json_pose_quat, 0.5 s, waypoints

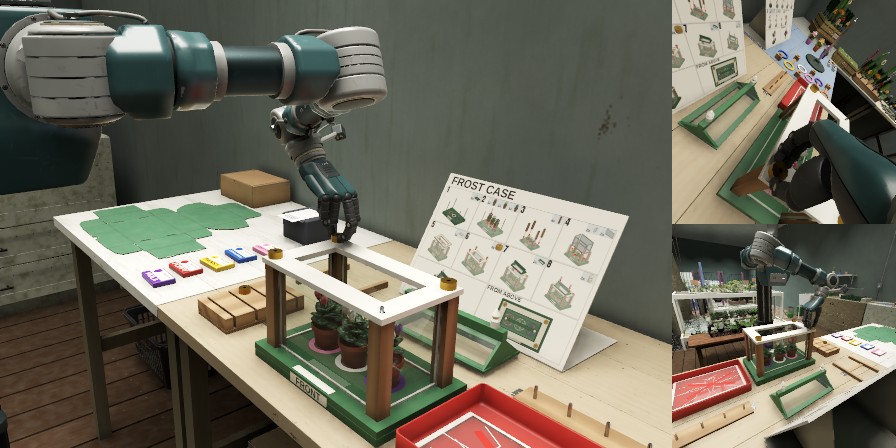R 536 -44 213, 1 0 -100, 7 -100 0, 18, tips 16 31 124, 24 64 125, 6 64 125, -10 41 57, -22 42 51. Base. Camera -140 -849 565, 61 73 -30, 77 -64 1
{"arm": {"position": [0.536, -0.044, 0.213], "rotation": [0.000, -0.999, -0.037, -0.004], "gripper": 0.018, "thumb": [0.016, 0.031, 0.124], "index": [0.024, 0.064, 0.125], "middle": [0.006, 0.064, 0.125], "ring": [-0.010, 0.041, 0.057], "little": [-0.022, 0.042, 0.051]}, "base": [0.000, 0.000, 0.000]}

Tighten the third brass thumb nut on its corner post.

{"arm": {"position": [0.534, -0.045, 0.213], "rotation": [0.001, -0.861, 0.509, -0.003], "gripper": 0.003, "thumb": [0.015, 0.041, 0.121], "index": [0.023, 0.058, 0.123], "middle": [0.006, 0.059, 0.123], "ring": [-0.010, 0.043, 0.056], "little": [-0.021, 0.042, 0.051]}}
